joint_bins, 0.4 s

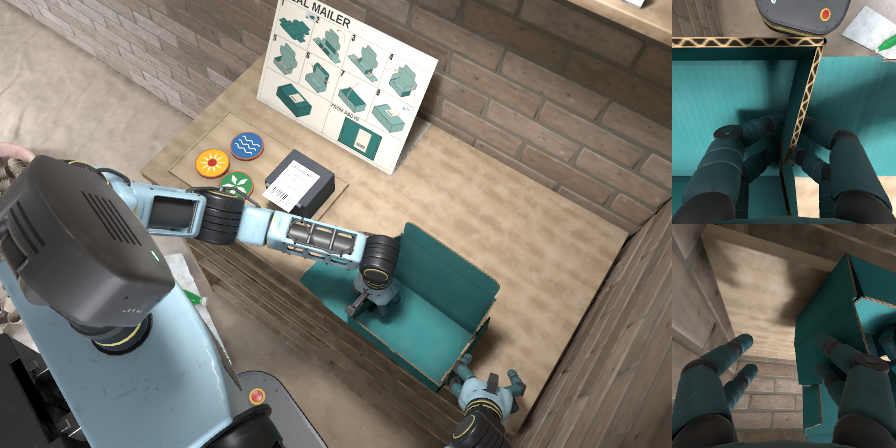R joints -13 27 5 113 44 -60 -118, 481 -277 924, 61 31 -73, -50 86 -5, 61, tips 19 -39 131, 19 38 131, -19 43 131, -19 -38 131. L joints 37 2 -62 65 33 -84 -26, 443 -8 815, 1 0 -100, -20 98 0, 0, tips 18 9 128, 19 -4 128, -19 -6 128, -19 7 128. Torso joints 814. Base. Camera 117 -311 1989, 28 38 -88, 79 -61 -1

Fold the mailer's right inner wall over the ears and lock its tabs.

131 91 124 132 97 132 172 145 128 128 128 128 129 128 128 127 128 128 127 128 128 128 128 127 128 129 127 0 128 128 128 128 128 128 128 128 128 128 128 128 128 128 128 128
